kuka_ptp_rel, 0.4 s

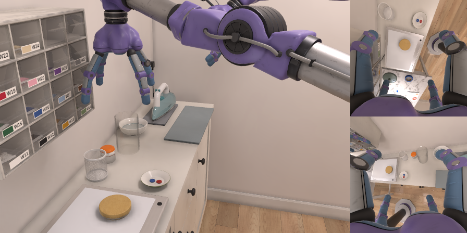R joints 3 113 107 -65 50 -51, 619 -428 467, 61 35 -71, -44 -59 -68, 184, tips 0 -102 179, 101 0 179, 0 102 179, -101 0 179. L joints 98 -23 8 134 134 -143, 735 -45 410, 0 0 -100, -46 -89 0, 195, tips 0 110 179, 110 0 179, 0 -110 179, -110 0 179. Camera 319 719 693, 29 -87 -39, -95 -32 0

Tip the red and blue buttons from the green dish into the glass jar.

R: PTP_REL {A1 -9.89, A2 -0.41, A3 -1.89, A4 27.17, A5 -13.64, A6 -13.68}
L: PTP_REL {A1 0.33, A2 -0.04, A3 -0.54, A4 0.40, A5 -0.44, A6 0.33}
